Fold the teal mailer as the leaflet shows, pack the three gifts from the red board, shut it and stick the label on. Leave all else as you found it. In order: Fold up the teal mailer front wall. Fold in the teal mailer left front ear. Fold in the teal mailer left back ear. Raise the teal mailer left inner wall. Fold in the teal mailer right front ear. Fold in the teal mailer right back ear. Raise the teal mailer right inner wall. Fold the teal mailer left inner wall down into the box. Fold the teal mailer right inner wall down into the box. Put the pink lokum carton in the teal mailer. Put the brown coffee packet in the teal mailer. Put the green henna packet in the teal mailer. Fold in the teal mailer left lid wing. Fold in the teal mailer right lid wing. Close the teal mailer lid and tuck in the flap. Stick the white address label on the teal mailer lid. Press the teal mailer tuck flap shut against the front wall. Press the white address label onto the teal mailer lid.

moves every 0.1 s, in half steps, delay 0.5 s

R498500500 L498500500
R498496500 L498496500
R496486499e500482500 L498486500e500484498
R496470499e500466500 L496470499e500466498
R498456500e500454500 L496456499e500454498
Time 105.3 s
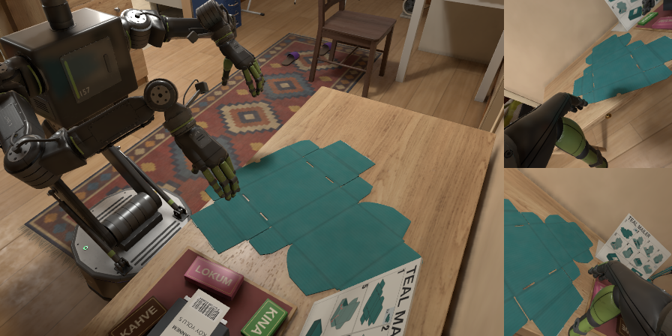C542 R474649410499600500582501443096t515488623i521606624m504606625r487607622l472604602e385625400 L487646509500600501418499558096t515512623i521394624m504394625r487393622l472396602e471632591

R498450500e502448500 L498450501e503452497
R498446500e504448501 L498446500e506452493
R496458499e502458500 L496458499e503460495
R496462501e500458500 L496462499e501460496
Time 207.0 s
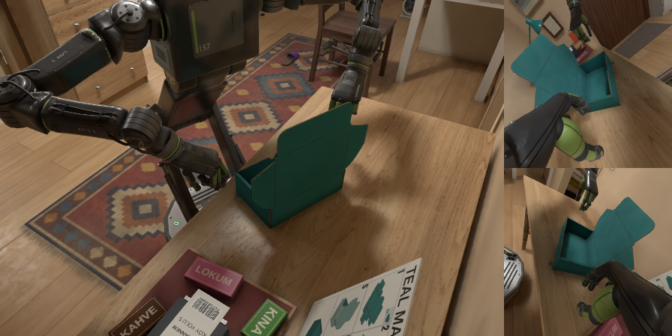C542 R466655412500600501599499514030t515525624i524569626m506569625r490541567l479539559e369602430 L560656480502600498552501585069t515495625i524411626m507411626r490460565l479461559e584595577

hold
hold
hold
L497500503 B503495503
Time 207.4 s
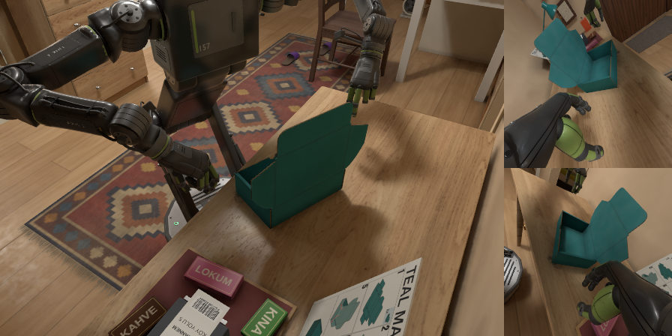C542 R463655410499600501600501508029t515525624i524569626m506569625r490540566l479539559e366600431 L575655496500600499538500593069t515495625i524411626m507411626r490460565l479461559e577589594

B510485509
B518472516
B524463521
B526461521
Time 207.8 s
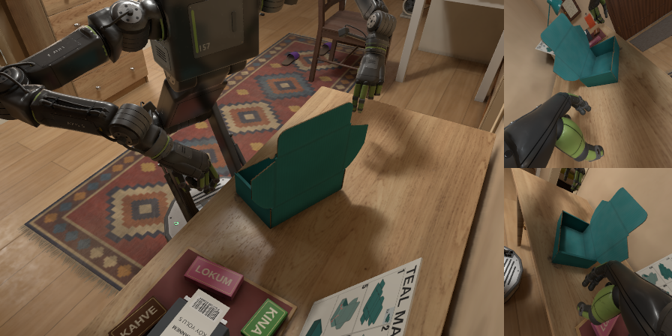C542 R463655410499600501600501508029t515525624i524569626m506569625r490540566l479539559e366600431 L578655499500600499535501594069t515495625i524411626m507411626r490460565l479461559e575588596

B522467518
B513480511
hold
hold
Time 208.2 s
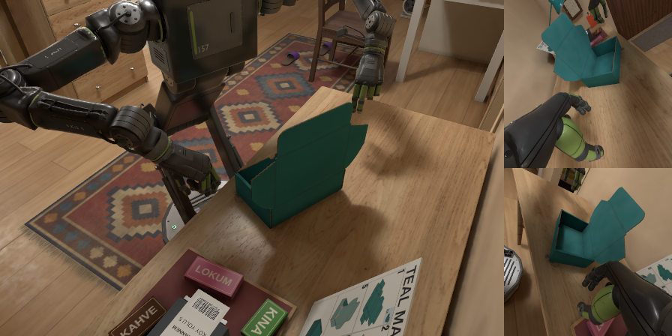C542 R464654405498600500599502511030t515525624i524569626m506569625r490540566l479539559e366600422 L576655497500600499533501595069t515495625i524411626m507411626r490460565l479461559e571588593

hold
hold
hold
hold
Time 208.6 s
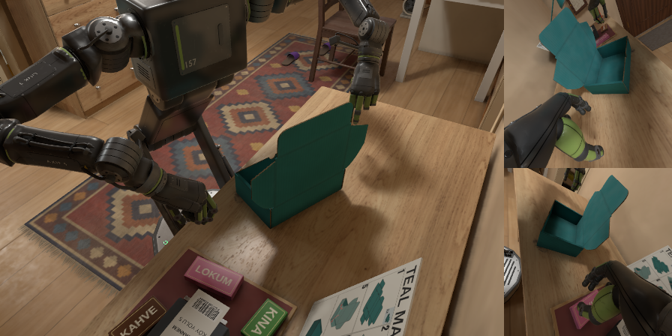C542 R463656386499600501599501516030t515525624i524569626m506569625r490540566l479539559e366600402 L570655485500600500528499596069t515495625i524411626m507410626r490460565l479461559e561588583

hold
hold
hold
hold
